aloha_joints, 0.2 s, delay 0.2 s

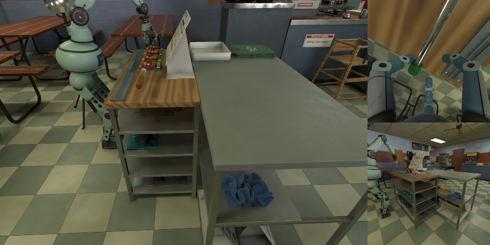R joints -28 29 111 -18 26 -136, 440 218 903, 17 0 -99, -99 1 -17, 66, tips 0 -43 146, 35 20 147, -35 20 146. Torso joints 288. Base. Camera 663 -1657 1332, 3 83 -56, 100 -3 0
[-0.486, 0.510, 1.934, -0.313, 0.453, -2.379, 0.46, 0.000, -0.043, 0.146, 0.035, 0.020, 0.147, -0.035, 0.020, 0.146, 0.288, 0.000, 0.000, 0.000]

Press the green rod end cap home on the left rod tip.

[-0.491, 0.508, 1.936, -0.314, 0.452, -2.380, 0.36, 0.000, -0.036, 0.146, 0.035, 0.020, 0.146, -0.035, 0.020, 0.147, 0.288, 0.000, 0.000, 0.000]
